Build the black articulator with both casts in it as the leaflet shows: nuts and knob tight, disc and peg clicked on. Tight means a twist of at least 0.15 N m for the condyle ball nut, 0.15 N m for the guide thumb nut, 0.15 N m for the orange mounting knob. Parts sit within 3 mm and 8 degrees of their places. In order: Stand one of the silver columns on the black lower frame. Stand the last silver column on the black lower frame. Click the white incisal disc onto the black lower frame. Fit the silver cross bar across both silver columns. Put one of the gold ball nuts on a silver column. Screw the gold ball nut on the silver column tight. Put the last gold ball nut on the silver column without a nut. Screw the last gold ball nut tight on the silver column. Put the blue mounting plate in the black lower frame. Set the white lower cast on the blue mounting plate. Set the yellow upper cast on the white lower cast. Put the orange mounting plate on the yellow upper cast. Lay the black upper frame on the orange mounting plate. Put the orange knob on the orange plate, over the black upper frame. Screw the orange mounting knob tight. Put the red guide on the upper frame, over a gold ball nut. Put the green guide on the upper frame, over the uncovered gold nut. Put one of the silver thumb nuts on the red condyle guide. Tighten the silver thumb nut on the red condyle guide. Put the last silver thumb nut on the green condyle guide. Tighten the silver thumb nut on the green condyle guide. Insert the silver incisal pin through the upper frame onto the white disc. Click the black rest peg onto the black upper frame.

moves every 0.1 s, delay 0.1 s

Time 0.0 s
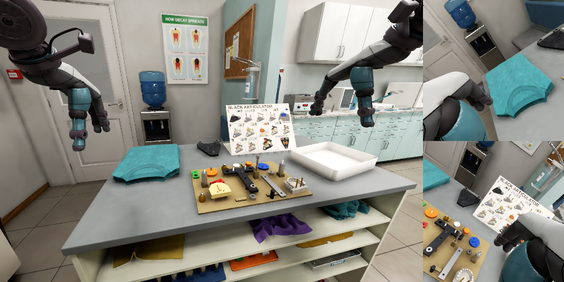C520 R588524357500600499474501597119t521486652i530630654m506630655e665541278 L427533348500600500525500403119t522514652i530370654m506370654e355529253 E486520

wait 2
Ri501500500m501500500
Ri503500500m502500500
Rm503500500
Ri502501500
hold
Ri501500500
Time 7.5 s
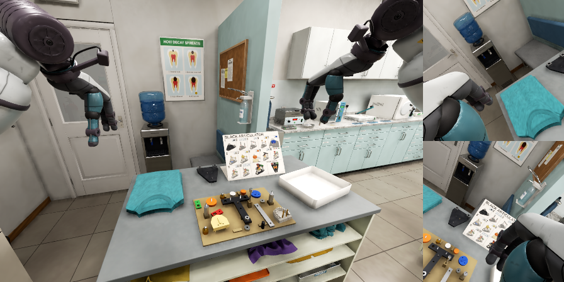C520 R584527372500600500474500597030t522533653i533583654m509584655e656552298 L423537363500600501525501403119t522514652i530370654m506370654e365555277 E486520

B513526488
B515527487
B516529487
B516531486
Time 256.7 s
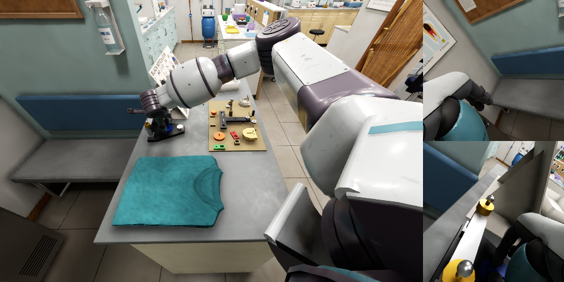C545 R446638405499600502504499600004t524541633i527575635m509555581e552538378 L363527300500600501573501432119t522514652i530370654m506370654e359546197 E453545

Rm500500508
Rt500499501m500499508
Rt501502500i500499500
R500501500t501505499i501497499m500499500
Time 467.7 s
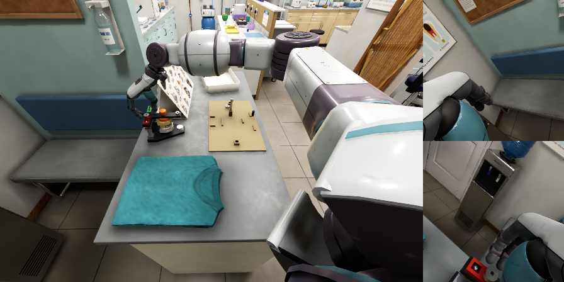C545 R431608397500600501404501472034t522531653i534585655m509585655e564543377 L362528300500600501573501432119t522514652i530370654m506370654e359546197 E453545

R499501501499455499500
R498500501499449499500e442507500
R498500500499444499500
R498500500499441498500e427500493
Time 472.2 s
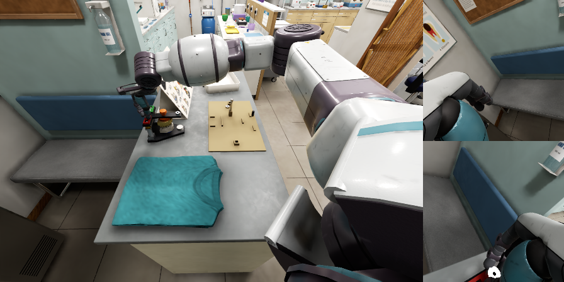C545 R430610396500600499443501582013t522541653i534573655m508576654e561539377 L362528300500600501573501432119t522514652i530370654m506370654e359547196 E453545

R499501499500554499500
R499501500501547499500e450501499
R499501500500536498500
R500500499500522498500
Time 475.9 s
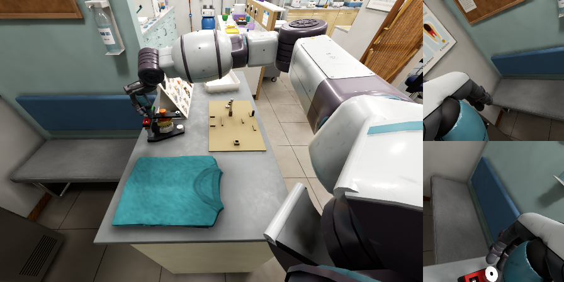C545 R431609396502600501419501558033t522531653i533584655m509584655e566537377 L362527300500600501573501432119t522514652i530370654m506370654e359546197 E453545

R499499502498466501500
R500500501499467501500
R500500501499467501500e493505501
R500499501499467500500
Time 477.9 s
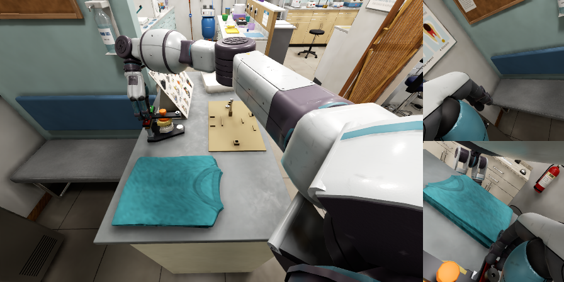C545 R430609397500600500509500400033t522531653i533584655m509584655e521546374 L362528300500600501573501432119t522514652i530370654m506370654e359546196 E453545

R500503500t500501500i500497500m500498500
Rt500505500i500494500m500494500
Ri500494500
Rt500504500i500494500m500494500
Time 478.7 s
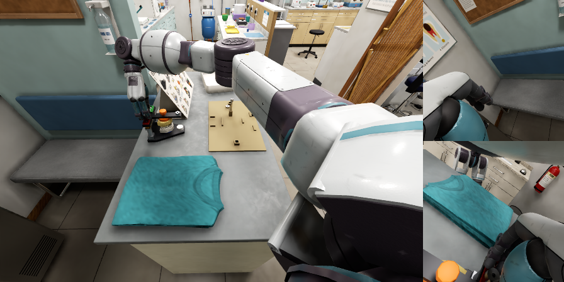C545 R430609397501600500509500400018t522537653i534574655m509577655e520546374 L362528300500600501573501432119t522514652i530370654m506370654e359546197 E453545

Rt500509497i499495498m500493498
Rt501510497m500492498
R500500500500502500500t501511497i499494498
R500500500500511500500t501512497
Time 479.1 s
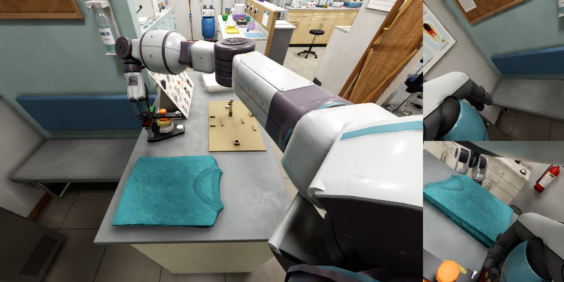C545 R430609397501600500509500400015t522539653i534573654m509576654e520546374 L362528300500600501573501432119t522514652i530370654m506370654e359546197 E453545

R501500501500522500500e524500505
R502500501500537501500t501513496m499493497
R502500500501549501500t502514496i498494498m499491497e559499509
R502500500500555501500t502516495i498493497m499491496
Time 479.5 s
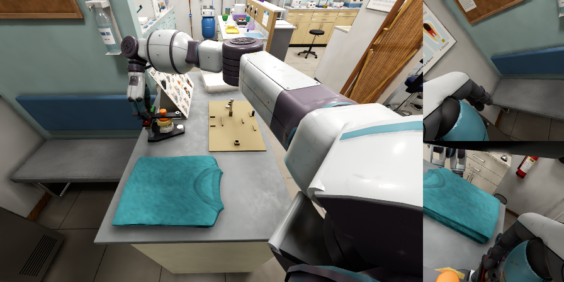C545 R430609397501600500480501402015t521539653i534572654m509576655e529547376 L362528300500600501573500432119t522514652i530370654m506370654e359546197 E453545

R502499500500556502500t502516495i498492497m500490496e566493504
R502500500500552502500
R502499500500547502500
R501500500500542502500e539487498
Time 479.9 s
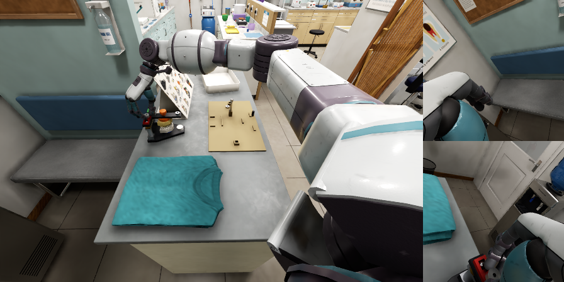C545 R430610397502600500419502442014t522540652i533573654m509576654e553545378 L362528300500600501573501432119t522514652i530370654m506370654e359547196 E453545

R501500500501538502500
R501500500501534502500
R502499500501533502500e518484497
R501500500500533501500
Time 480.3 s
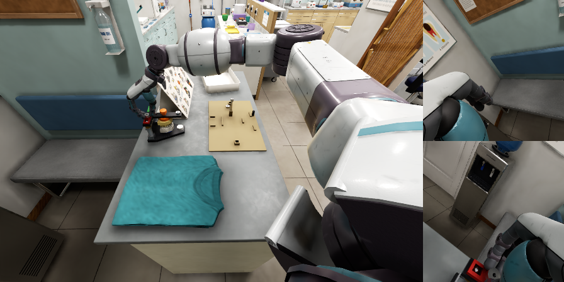C545 R431609396501600500400501492014t522540652i533573654m509576654e565539377 L362527300500600501573501432119t522514652i530370654m506370654e359546197 E453545

R501500499500533501500
R501501499501532500500
R501500499501533500500
R500500500501536500500
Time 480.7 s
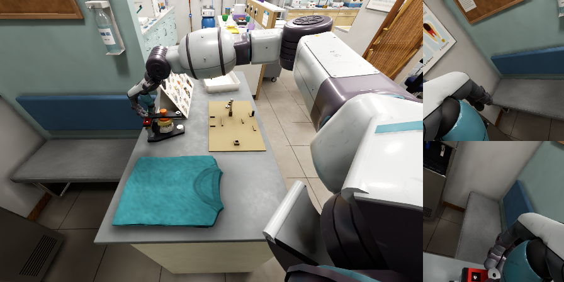C545 R431609396501600499407501536014t522540652i533573654m509576654e568535376 L362528300500600501573500432119t522514652i530370654m506370654e359546197 E453545

R500500500501538500500
R500501499501542500500
R500501499501548499500e463498503
R499501499501553499500
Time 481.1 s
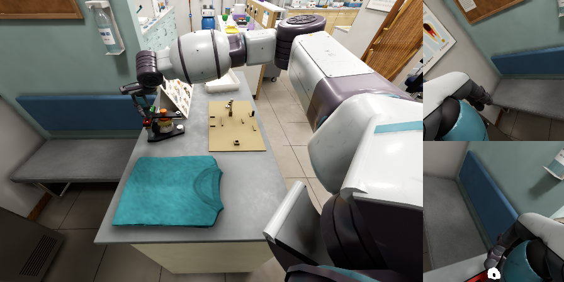C545 R430610396500600499438501578014t522540652i533573654m509576654e562535377 L362528300500600501573501432119t522514652i530370654m506370654e359546197 E453545

R499501499501555499500e442497500
R499501499501550499500
R500500499501540498500
R500500499501526498500e469502498
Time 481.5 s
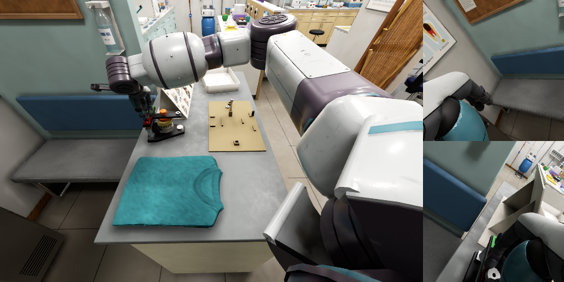C545 R430610396499600499505501600014t522540652i533573654m509576654e544535377 L362528300500600501573501432119t522514652i530370654m506370654e359546196 E453545

R500499499501513498500
hold
Rt501514496i499493498
Rt502516495i499492498m499490496
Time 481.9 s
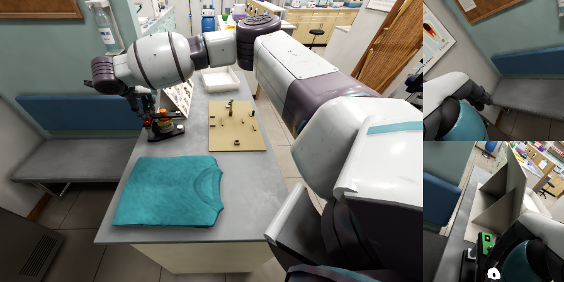C546 R430610396500600500529500596014t522540653i533573654m509576654e536535376 L362527300500600501573501432119t522514652i530370654m506370654e359546196 E453545

Rt501512496i499494498m499492497
Rt500504499i499498499m500497499
Rt500499500i499500500m501500500
R501498499i500501500m500501500
R501497498499500501500t500499500
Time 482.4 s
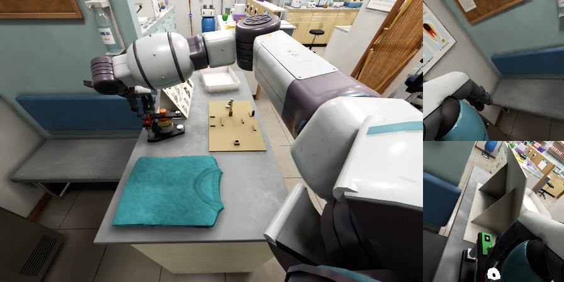C546 R430610396501600500529499596016t522538653i534574654m510576655e536535376 L362528300500600501573501432119t522514652i530370654m506370654e359546196 E453545

R501497498i500501500m500501500
R501497499500499501500t499497500i499502499m500503499
R501498499500492500500t499493500i499508499m500508499
R501499499500484500500t499494500i499510499e516496501
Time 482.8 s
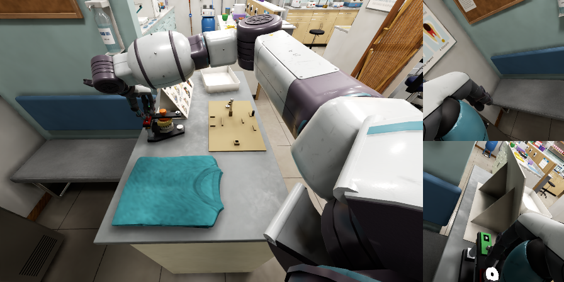C546 R430609395500600500528500596021t523537653i534577655m510579655e536534377 L362528300500600501573501432119t522514652i530370654m506370654e359546196 E453545

R501500500500473500500i500507500m500504500
R501500500500464500500
R502501501500455500500i501499501e547500501
R502500501500449501500
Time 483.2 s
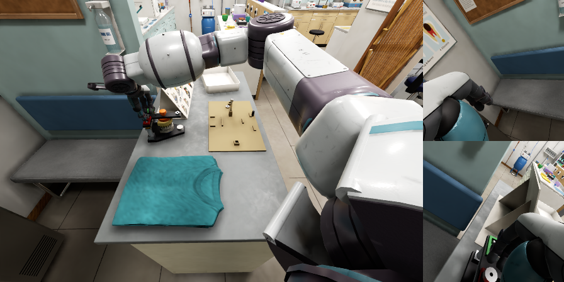C545 R430609395501600500495500600034t522531653i533586654m510585654e546534378 L362528300500600501573500432119t522514652i530370654m506370654e359547197 E453545

R502499501500449501500e548496497
R502500500499453501500
R501499501499458502500e528498497
R501502501498462501500
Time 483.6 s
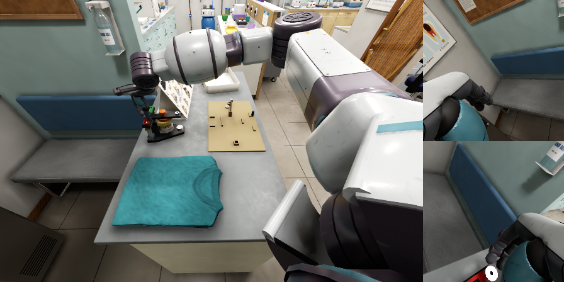C546 R430609395502600501433501574034t521531653i534585655m510585654e562533377 L362528300500600501573501432119t522514652i530370654m506370654e359547196 E453545

R500500501499466501500t500500501
R500498502499468501500
R501501501499468501500
R500500501499468501500e496506501
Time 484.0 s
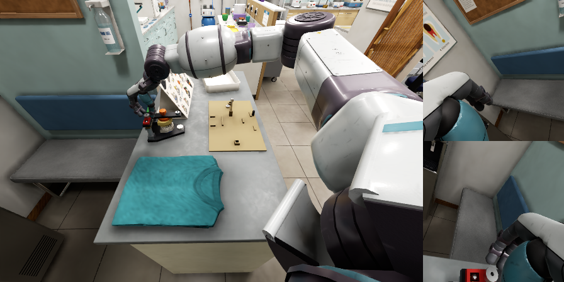C546 R431608395501600501406501533034t521531653i534585655m510585654e568533376 L362527300500600501573501432119t522514652i530370654m506370654e359546196 E453545

R499499501499468501500e493504501
R499500501499468500500
R500501501499465500500
R500501501499462499500e475516503
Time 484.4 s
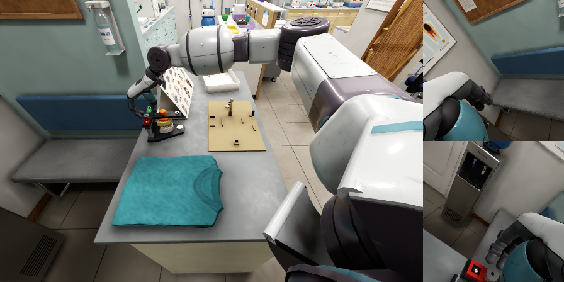C545 R431608396500600501401500489034t521531654i534585655m510585654e566536377 L362528300500600501573501432119t522514652i530370654m506370654e359546197 E453545

R499501501499459499500
R498501501499454499500e454511502
R498501500499448499500
R498500500499444499500e432506498
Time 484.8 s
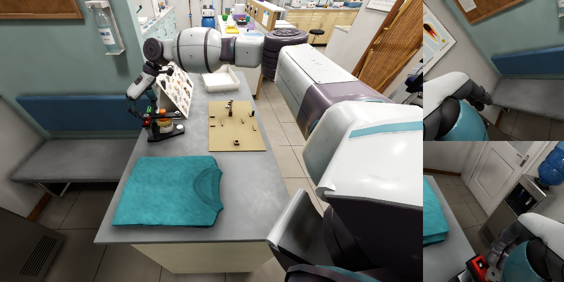C545 R431609396499600501422500437033t521531654i534584655m510585654e553543378 L362528300500600501573501432119t522514652i530370654m506370654e359546196 E453545

R498501499499442498500
R498500500500449498500
R498500499500460497500e450497490
R499499499500476497500
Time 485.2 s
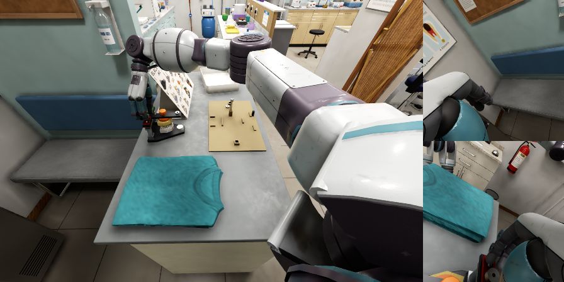C546 R431609396498600500488499401033t521531654i534584655m510585654e530545376 L362528300500600501573501432119t522514652i530370654m506370654e359546196 E453545

R500499499500489498500
hold
hold
hold
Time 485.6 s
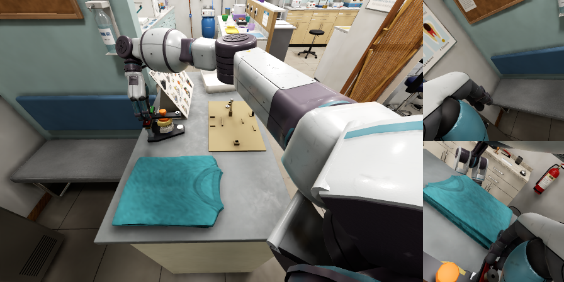C545 R430609396499600499509499400033t521531654i534584655m510585654e521544374 L362528300500600501573501432119t522514652i530370654m506370654e359546197 E453545

R499502500501500499500
R498504500t500503500i500497500m500499501
Rt500506500i500494500m500496501
Rt500506500i500494500m500495500
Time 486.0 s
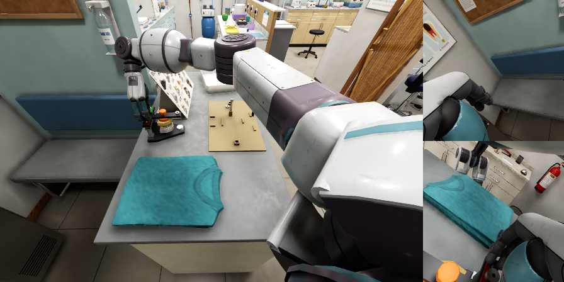C545 R430609396500600500510500400032t522532654i534584655m510585654e521544374 L362528300500600501573501432119t522514652i530370654m506370654e359546197 E453545

R500500501t500506500i500494500m500494500
Rt500505500i500494500m500494500
Rt500505500i500494500m500494500
Rt500501499i500493499m500499499
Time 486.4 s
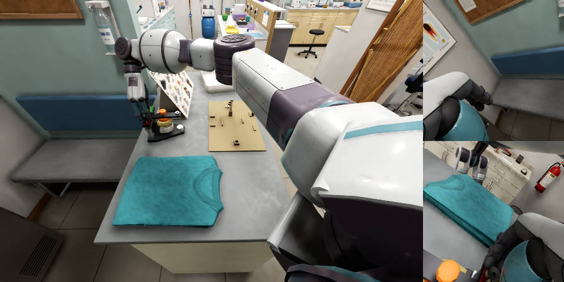C545 R430610396500600500509500400018t522539654i534576655m510578655e520545374 L362528300500600501573501432119t522514652i530370654m506370654e359546196 E453545

Rt500507498i499496499m499496498
Rt501515496i498495498m499493497
Rt501515496
R500499500500502500500i499495498
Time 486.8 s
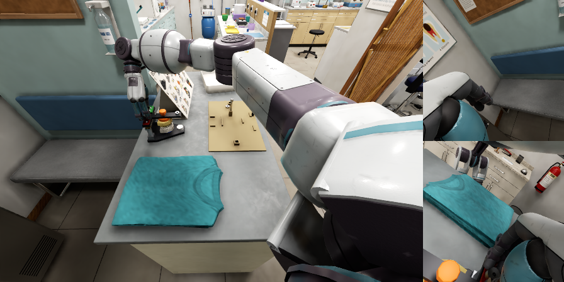C545 R430610396500600500509500400014t521540653i534573655m509576654e520545374 L362528300500600501573501432119t522514652i530370654m506370654e359546196 E453545

R500499500500511500500i499494498
R500500500500523500500
R501500500501538500500e544499508
R502499500501549501500t502515495i499493497m500493497
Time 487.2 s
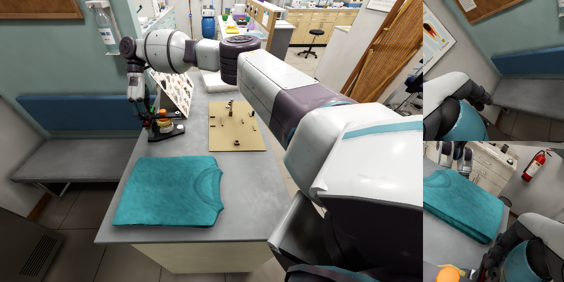C545 R430610397501600501488501401014t521541653i534574655m509576654e525545375 L362528300500600501573500432119t522514652i530370654m506370654e359546197 E453545

R502499500500555502500t502517495i498492497m500492497e568495507
R502499499500555503500t502518494i498491497
R501498499500551503500e559489501
R501499498500547502500
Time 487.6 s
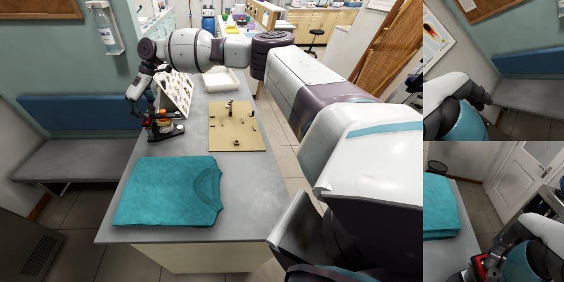C546 R430610396502600501424502435013t521541653i534574655m509577654e547543378 L362528300500600501573501432119t522514652i530370654m506370654e359546196 E453545

R500498499500542502500m499491496
R500498499500537502500e529485497
R500499499501534502500
R500499498501532502500e515481497
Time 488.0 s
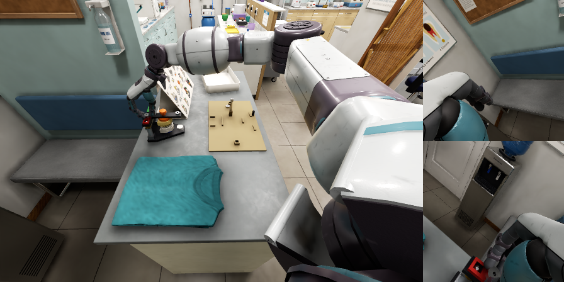C545 R431609396502600500401502486013t521541653i534574655m509576654e563538377 L362527300500600501573501432119t522514652i530370654m506370654e359546196 E453545

R500499498501532502500
R500498499501531501500
R500499499501531501500
R500499499501532500500
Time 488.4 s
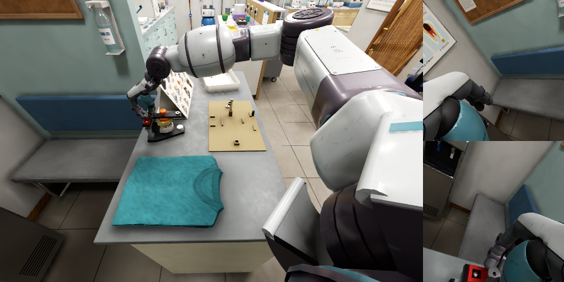C545 R430610396501600500404501529013t521542653i534574655m509576654e567531376 L362528300500600501573500432119t522514652i530370654m506370654e359546197 E453545

R500500499501534500500
R499499499501536501500
R499499499501540501500
R499500499501546500500e466496502
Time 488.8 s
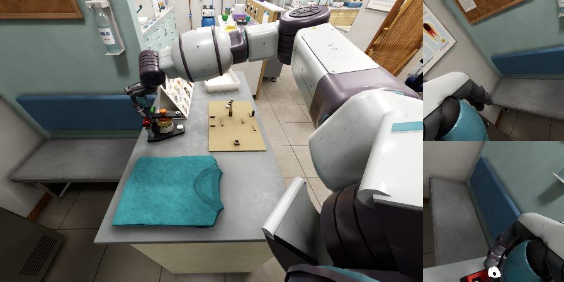C545 R431610396500600500429500570013t521542653i534574655m509576654e564530376 L362528300500600501573500432119t522514652i530370654m506370654e359546196 E453545

R498500499501551499500
R498499500501554499500e444494500
R499501499501553499500
R499500500502544499500
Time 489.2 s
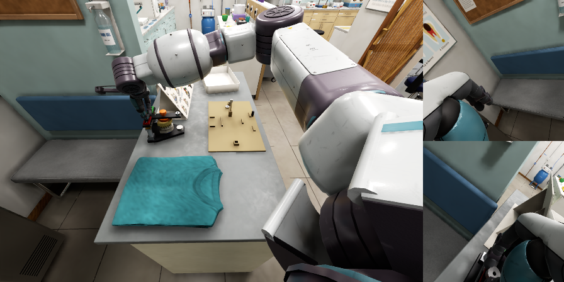C545 R430611396499600499492501600013t522542653i534574655m509576654e549530377 L362529300500600501573500432119t522514652i530370654m506370654e359547196 E453545

R499500499501531498500e464500497
R500499499501516498500
hold
hold
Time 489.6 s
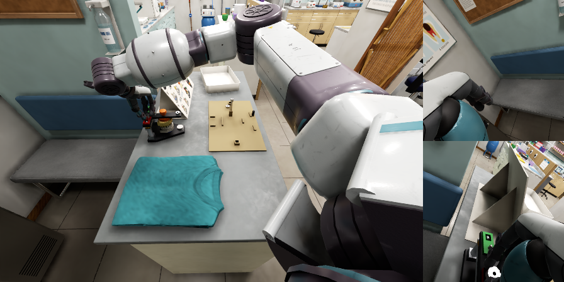C546 R430610395500600500529500596013t522542653i534574655m509576654e535530376 L362528300500600501573500432119t522514652i530370654m506370654e359546196 E453545

hold
hold
R500499500
hold
R500498500
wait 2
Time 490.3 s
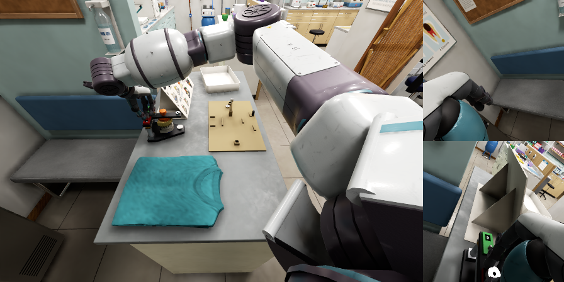C546 R430610395501600501528499596013t522542653i534574655m509576654e534530376 L362528300500600501573501432119t522514652i530370654m506370654e359546196 E453545

hold
Rt500511497i499494498m500495498
R501498499t500503500i500498500m500499500
R501497499t500499500i500501500m500501500
R501497500499500501500
R501497500t500499499i499500499m500500499
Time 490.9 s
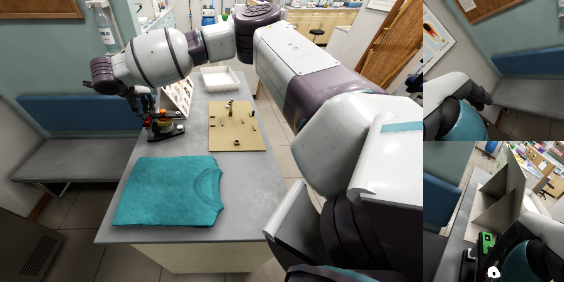C546 R430609395501600501528499596016t522540653i534576655m509578655e535530376 L362528300500600501573500432119t522514652i530370654m506370654e359546196 E453545

R502497500499499500500i500500499m500500499
R502499499500493500500t500497500i500503500m500504500
R501500500500484500500t500493500i500509500m500507500
R501500500500473500500t500492501i499511500e528497502
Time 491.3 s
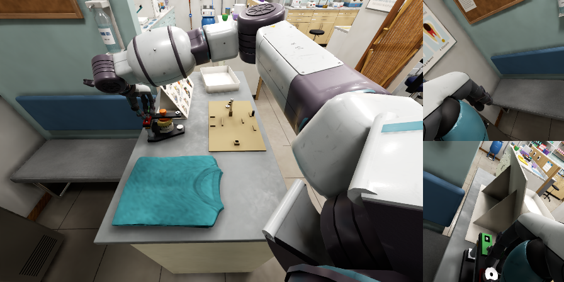C545 R430609395500600500522500598021t521538653i534578655m509580654e537529376 L362528300500600501573500432119t522514652i530370654m506370654e359546197 E453545

R501500500500464500500i500507500
R502500500500455501500i500501500e547500501
R503501500500449501500t500499500
R502499501500450501500e548500498
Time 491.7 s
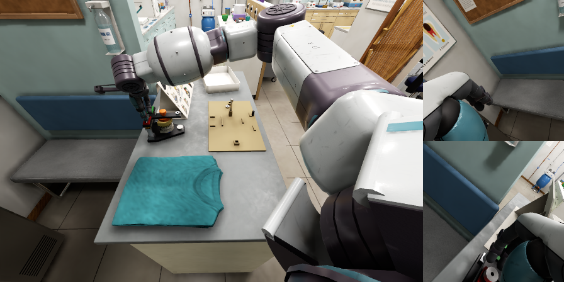C545 R430609395501600500470500595034t521531654i534586655m509585654e549529377 L362528300500600501573500432119t522514652i530370654m506370654e359547197 E453545

R502500501499454501500i500499500e537498497
R500499501499458501500
R500499501499463501500
R500500501499467502500
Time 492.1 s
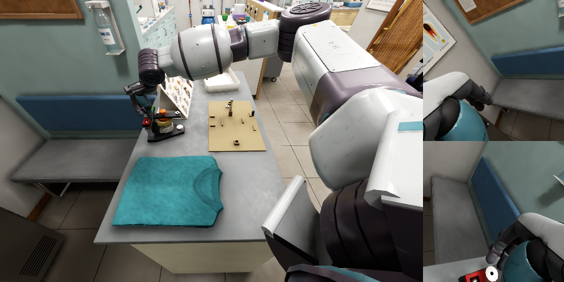C545 R431609395502600501419501559033t521531653i534585655m509585654e564529376 L362528300500600501573501432119t522514652i530370654m506370654e359546197 E453545

R501500502498469501500e509502499
R501500502499469501500
R500499501499469501500
R499500501499469501500e497522502
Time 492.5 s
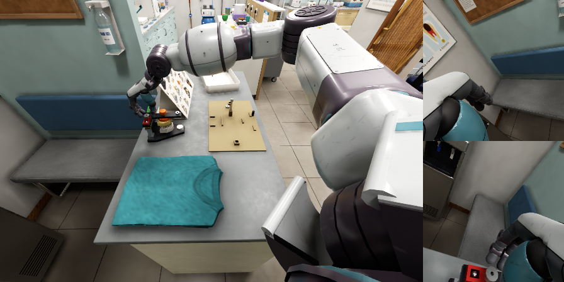C545 R431608396501600501402500519033t521531653i534585655m509585654e567530376 L362528300500600501573501432119t522514652i530370654m506370654e359546196 E453545

R499500501499469500500
R500501501499467500500
R500501501499463500500
R500501501499460500500
